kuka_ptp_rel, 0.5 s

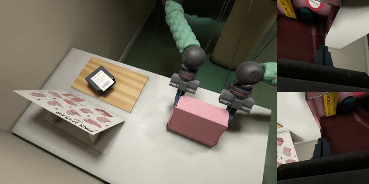R joints 18 22 -34 104 6 -67 33, 804 -120 957, 69 9 -71, -13 99 0, 2. L joints 38 32 -67 105 3 -78 75, 777 83 956, 70 9 -71, -14 99 0, 2. Torso joints 933. Base. Camera 1110 -48 1671, -34 -31 -89, -54 84 -9

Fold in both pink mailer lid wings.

R: PTP_REL {A1 -10.34, A2 -2.33, A3 2.92, A4 -1.26, A5 -23.69, A6 23.70, A7 12.06}
R: GRIP(0.0)
L: PTP_REL {A1 -5.37, A2 -0.81, A3 -5.00, A4 -2.60, A5 -29.01, A6 3.79, A7 14.76}
L: GRIP(0.0)
